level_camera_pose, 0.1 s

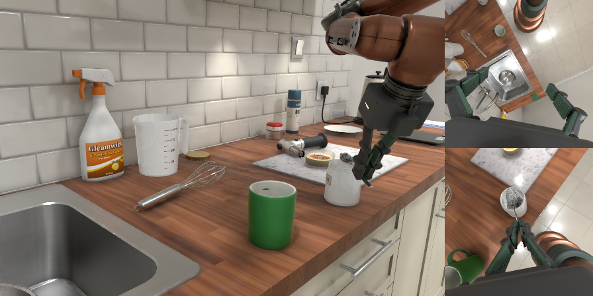R 281 218 704, -6 88 48, 99 1 10, 7. L -45 -271 405, 0 100 0, 2 0 -100, 138. Camera 317, 1 25 97, 100 -2 0
R570554426494588548599501510007 L489432351500600500502500400138

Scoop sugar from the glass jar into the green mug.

R570554426495587548599500510000
